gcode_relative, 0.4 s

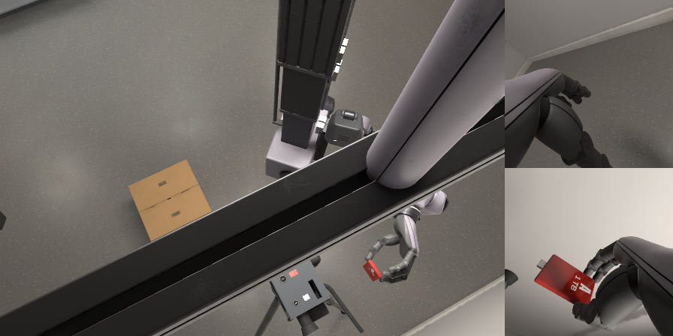R 326 -493 1661, -62 -78 -4, 78 -63 5, 42, tips 17 24 124, 24 81 125, 5 82 125, -13 74 122, -34 74 109. L 365 417 543, 0 0 -100, -100 0 0, 96, tips 15 12 123, 26 -105 124, 5 -106 125, -16 -106 122, -40 -102 103. Base. Camera 120 -733 2673, -15 35 -93, 94 35 -2

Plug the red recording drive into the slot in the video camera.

T1 G91 G1 X-72.4 Y-42.2 Z22.1 A-1.4 B0.5 C-2.5 S27.0
T1 M100 (thumb) -1.2 0.8 0.1
